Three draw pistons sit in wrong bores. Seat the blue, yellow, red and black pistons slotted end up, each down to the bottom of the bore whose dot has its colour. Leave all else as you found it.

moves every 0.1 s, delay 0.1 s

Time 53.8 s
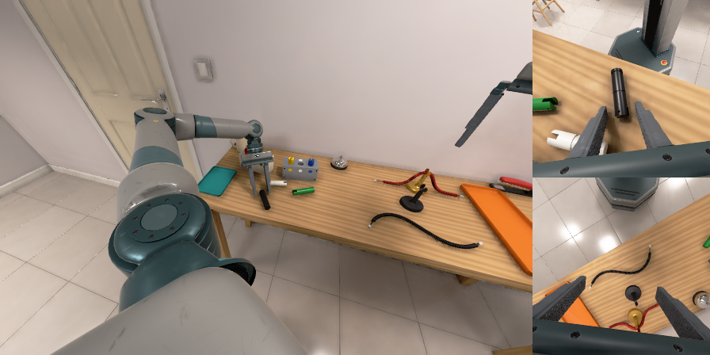C540 R631552329500600500443500582128e603500249 L498633381515582445404500474050e420552372

L500499499500500500460
L500499499500500500462
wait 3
L500496498
L500493498
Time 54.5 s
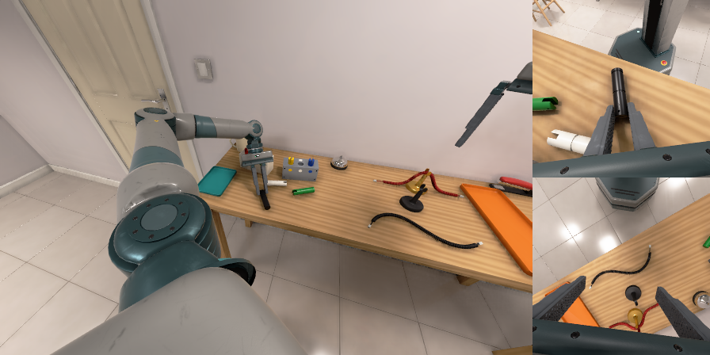C540 R631552329500600500443500582128e603500249 L498633381515582444404500474024e420553372

L500486498
L499480499501500500500
L499471503503501500500
L498463509506501501500
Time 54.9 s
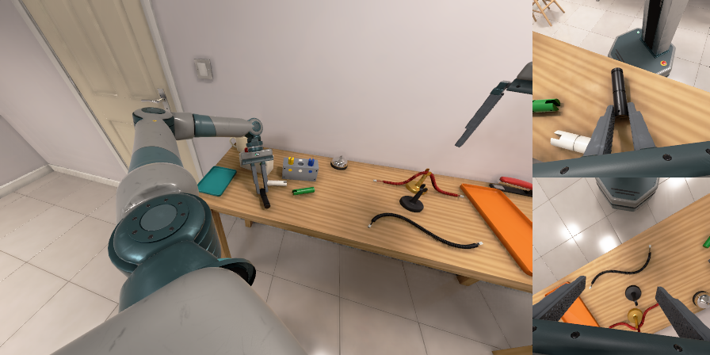C540 R631552329500600500443500582128e603500249 L498628381515582445404500474024e419552372

L497453519513502502500
L495446528520502504500
L493440538528503505500
L492438545533504506500
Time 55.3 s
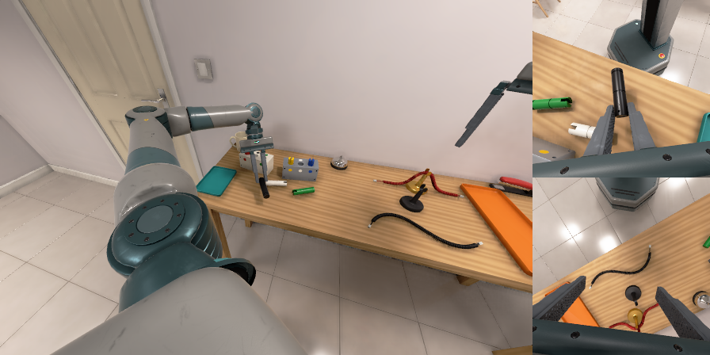C540 R631552329500600499443500582128e603500249 L497614388512590458403502476024e416550370

L492441548537504506500
L492446548539504507500
L492454546540505507500
L492462543541505507500
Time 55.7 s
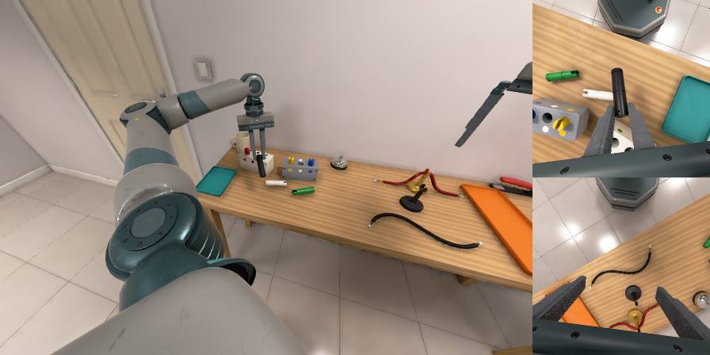C540 R631552329500600500443500582128e603500249 L495596403505600497402504482024e416548370

L492470541541505507500
L492477538541504506500
L492482536540504506500
L492486534539505506500
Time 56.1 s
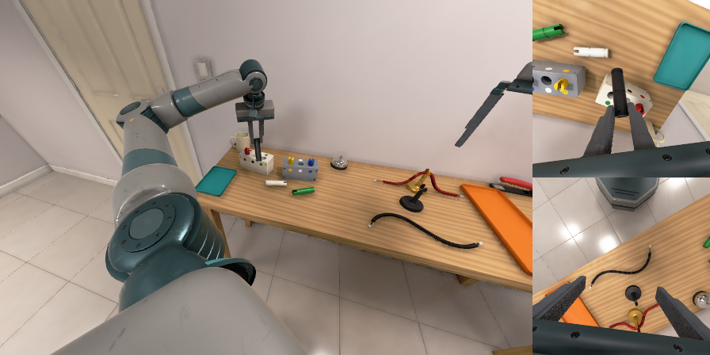C540 R631552329500600500443500582128e602500249 L492586417499591542401504489024e413548368

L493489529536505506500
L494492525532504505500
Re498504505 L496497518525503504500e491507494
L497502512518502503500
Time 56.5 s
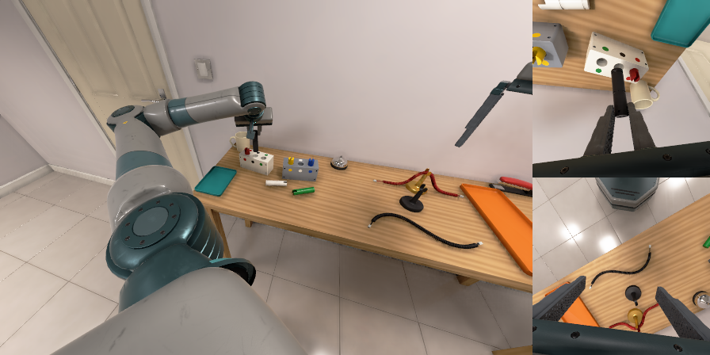C540 R631552329500600500443500582128e603500249 L490583427497567574400501494024e409550365

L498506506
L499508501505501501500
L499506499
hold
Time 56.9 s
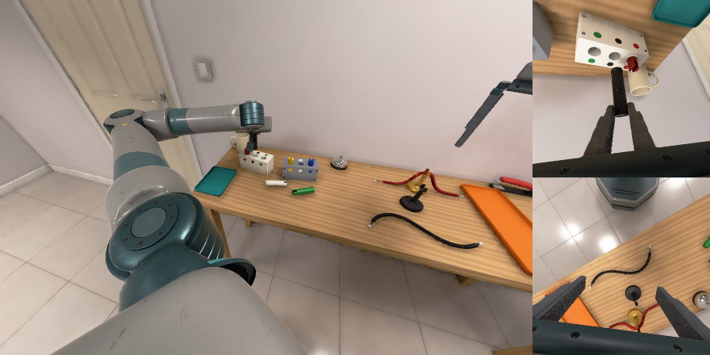C540 R631552329500600500443500582128e603500249 L490586430497558582400500496024e407551364

hold
hold
L500503499
L500507499
